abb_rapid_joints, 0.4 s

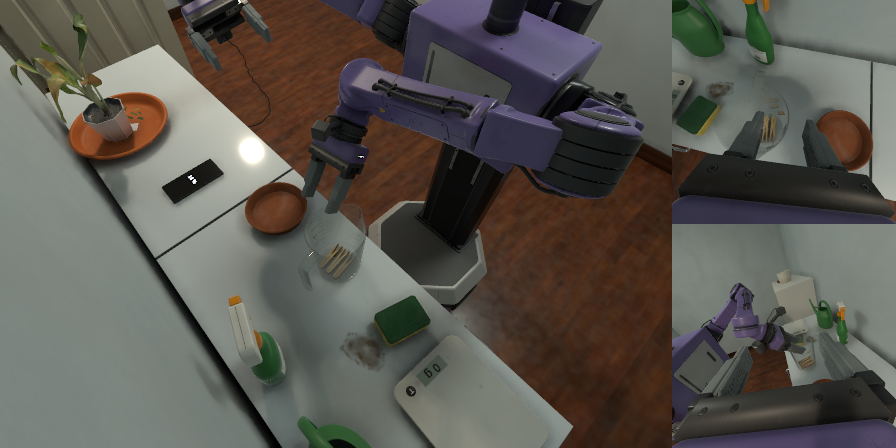R joints 132 77 65 95 20 -85 142, 480 -255 1204, 9 98 -15, 98 -11 -14, 94. L joints 120 13 77 104 45 104 60, 513 -13 1020, 63 15 -76, 8 -99 -12, 55. Torso joints 680. Camera 740 315 1562, -33 -42 -85, -75 66 -3
T_ROB_R: MoveAbsJ [131.9,77.4,64.7,94.7,19.9,-85.1,141.5], vmax, fine, tool0;
T_ROB_R: g_MoveTo 94.0;
T_ROB_L: MoveAbsJ [120.0,12.9,76.7,103.8,44.6,104.0,60.0], vmax, fine, tool0;
T_ROB_L: g_MoveTo 54.9;
Set_torso [679.7];

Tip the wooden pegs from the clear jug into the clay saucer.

T_ROB_R: MoveAbsJ [131.8,77.3,64.7,94.6,20.0,-85.1,141.5], vmax, fine, tool0;
T_ROB_L: MoveAbsJ [117.5,12.5,75.2,102.9,42.9,102.1,61.3], vmax, fine, tool0;
